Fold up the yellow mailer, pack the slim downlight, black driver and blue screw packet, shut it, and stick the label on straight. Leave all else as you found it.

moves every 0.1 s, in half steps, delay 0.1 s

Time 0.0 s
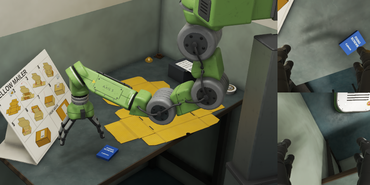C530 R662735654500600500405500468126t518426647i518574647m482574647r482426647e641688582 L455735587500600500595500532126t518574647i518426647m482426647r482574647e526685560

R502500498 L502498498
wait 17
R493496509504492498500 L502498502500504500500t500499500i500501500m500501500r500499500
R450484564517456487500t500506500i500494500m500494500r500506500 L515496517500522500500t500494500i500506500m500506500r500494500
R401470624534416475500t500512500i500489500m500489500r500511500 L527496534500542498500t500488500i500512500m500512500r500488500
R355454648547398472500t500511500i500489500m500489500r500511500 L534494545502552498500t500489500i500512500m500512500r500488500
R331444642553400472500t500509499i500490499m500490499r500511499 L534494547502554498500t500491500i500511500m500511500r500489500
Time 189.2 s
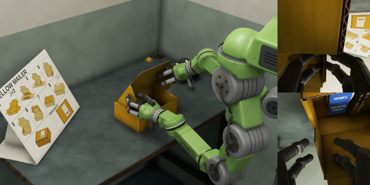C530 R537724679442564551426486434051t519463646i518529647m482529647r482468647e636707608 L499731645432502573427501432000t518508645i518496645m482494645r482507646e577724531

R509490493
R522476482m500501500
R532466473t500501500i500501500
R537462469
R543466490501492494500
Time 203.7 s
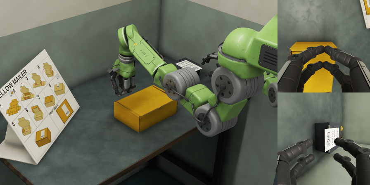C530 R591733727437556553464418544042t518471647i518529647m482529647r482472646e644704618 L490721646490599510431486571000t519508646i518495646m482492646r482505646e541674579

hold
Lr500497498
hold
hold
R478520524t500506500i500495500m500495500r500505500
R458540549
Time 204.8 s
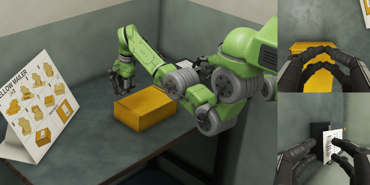C530 R580742740437557554464418544023t518481646i518519646m482519646r482480646e639704632 L490721646490599510431486571000t519508646i518495646m482493646r482506646e542674579

Rt500497501i500503501m500503501r500498501
hold
hold
Rt500503500i500498500m500498500r500501500 Lm500503499
Rt500505500i500496500m500496500r500504500
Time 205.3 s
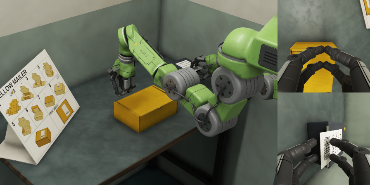C530 R579743741437557554464418544026t518479647i518520646m482520646r482480646e638704633 L490721646490599510431486571000t519507645i518494646m482493646r482506646e541674579

Rt500505500
Rt500505500i500496500m500496500r500504500
Rt500505500i500496500m500496500r500504500
Rt500505500i500496500m500496500r500504500
Rt500505500i500496500m500496500r500504500
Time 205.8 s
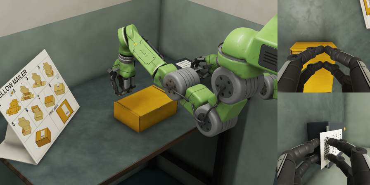C530 R579743741437557554464418544013t518487647i518515646m482515646r482484646e638704632 L490721646490599510431486571000t519507645i518494646m482492646r482505646e541674579

Rt500505500i500496500m500496500r500504500
Rt500505500i500496500m500496500r500504500
Rt500505500i500496500m500501500r500505500
R500498498t500500499i500495500m500501500r500505500
Rt500499499i500501500r500505500
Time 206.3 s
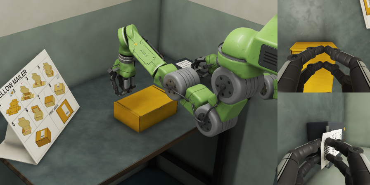C530 R579743741437556554464418544001t518493647i518510647m482513647r482491646e638704632 L490721646490599510431486571000t519507645i518494646m482492646r482505646e541674579

Rt500503499i500498499m500498499r500501499
Rt500514494i500485493m500484493r500513493
Rt500523489i500471484m500471485r500525484
Rt500527484i500463476m500463477r500532478
R500502498t500524485i500463475r500530479
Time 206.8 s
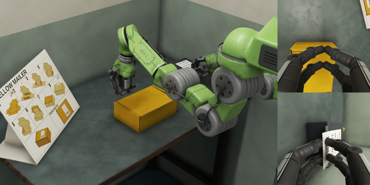C530 R579742741437556554464418544000t518496646i518509646m482511646r482497644e638704633 L490721646490599510431486571000t519507645i518494646m482492646r482505646e541674579

R504492494
R509474489r500528480
R520446474
R529418462t500521486
R534406457t500521487r500527481
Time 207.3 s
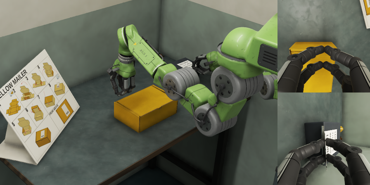C530 R580737739437556554464418544000t518498645i518508646m482509645r482499643e639703630 L490721646490599510431486571000t519507645i518494646m482492646r482505646e542674579

R534410457
R522442472
hold
hold
R500498500
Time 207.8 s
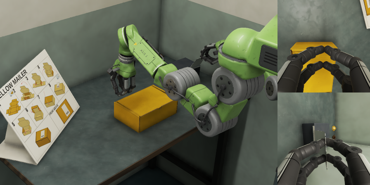C530 R586720731438557554464418544000t518498645i518508646m482509645r482499643e642700623 L490721646490599510431486571000t519507645i518494646m482492646r482505646e541674579

R494496496
R463486481498498498500 L500498496
R427480466494496496500
R405476458495496494500
R401478456495496494500
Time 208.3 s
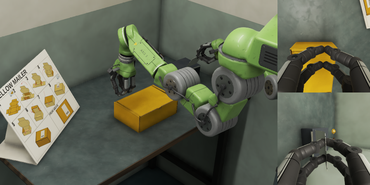C530 R579718729438558552462419545000t518498645i518508646m482509645r482499643e640698624 L490721646490599510431486571000t519507645i518494646m482492646r482505646e541674579

R406478452494494496500e469492507
R410482448492494495500t500520488i500463475r500526482e469496507
R415486441492496495500e470496501
R419488433494496496500
R424498423502496502500
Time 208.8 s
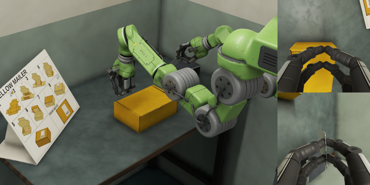C530 R555714716439564546456424548000t518498645i518508646m482509645r482499643e632696624 L490721646490599510431486571000t519507645i518494646m482492646r482505646e541674579

R429502418509498509500
R437508412513498513500
R443508411515498515500
R452512406515500515500
R458514402515500513500 L504500502
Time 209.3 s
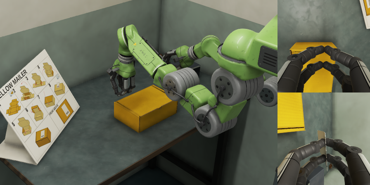C530 R537715695434557550461418542000t518498645i518508646m482509645r482499643e633700614 L490721646490599510431486571000t519507645i518494646m482492646r482505646e541674579

R464518401515500513500 L512504527500502500500
R466522401515498513500i500463474m500466477 L522508552
R462528404515498515500 L526508568
R461536414513500515500 L530510569502502500500
R479544438 L535508561
